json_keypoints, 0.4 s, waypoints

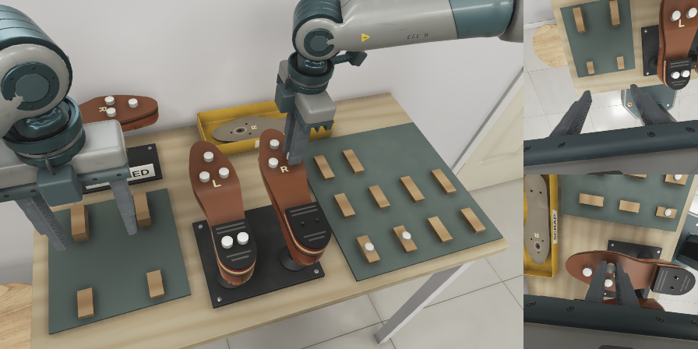R 549 103 193, 0 0 -100, -98 -18 0, 17. L 362 414 276, 0 0 -100, 17 -99 0, 77. Base. Camera 77 268 736, 61 -14 -78, -14 -99 7
{"right": {"points": [548.9, 102.9, 312.7, 567.5, 106.7, 192.8, 531.2, 100.2, 192.6]}, "left": {"points": [362.5, 414.3, 396.3, 370.4, 366.3, 276.4, 354.0, 461.6, 276.2]}, "base": [0.0, 0.0, 0.000]}

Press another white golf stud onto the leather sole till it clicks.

{"right": {"points": [548.2, 103.3, 294.3, 558.4, 105.6, 174.4, 538.8, 102.0, 174.3]}, "left": {"points": [362.3, 413.9, 396.4, 370.2, 366.1, 276.4, 353.8, 461.5, 276.4]}, "base": [0.1, 0.0, 0.000]}
